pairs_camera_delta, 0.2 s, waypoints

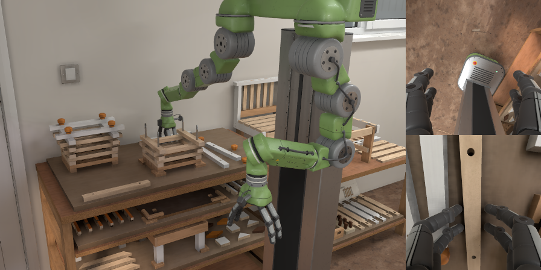R -180 43 2093, 0 95 32, 59 26 -77, 36, tips 19 -26 147, 18 26 146, -18 26 147, -18 -26 146. L 152 278 1218, -1 95 33, -78 -21 59, 126, tips 18 74 147, 18 -74 147, -18 -74 147, -18 74 147. Base. Camera 770, 1 -95 -33

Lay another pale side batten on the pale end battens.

R: position x=+0 y=+5 z=+2 rotation rx=+0.1 ry=-0.1 rz=+0.2 grip=+1 index index_x=+0 index_y=+0 index_z=+0 middle middle_x=+0 middle_y=+1 middle_z=+0 ring ring_x=+0 ring_y=+0 ring_z=+0 | L: position x=+0 y=+0 z=+0 rotation rx=+0.2 ry=+0.3 rz=+0.2 | base forward=+1 left=+0 turn_left=+0.0
